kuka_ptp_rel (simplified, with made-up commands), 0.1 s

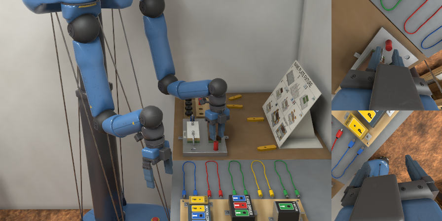R joints 16 8 112 0 -112 -14, 476 -330 138, 13 -4 -99, -4 -100 3, 94. L joints -16 9 102 0 -111 -13, 469 107 88, 0 0 -100, -48 -88 0, 32. Torso joints 773. Base. Camera 1168 -1279 964, -51 74 -44, 83 56 -3

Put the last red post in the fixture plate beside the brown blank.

L: PTP_REL {A1 2.84, A2 -1.31, A3 3.00, A4 0.26, A5 -1.13, A6 -2.74}
L: GRIP(38.4)
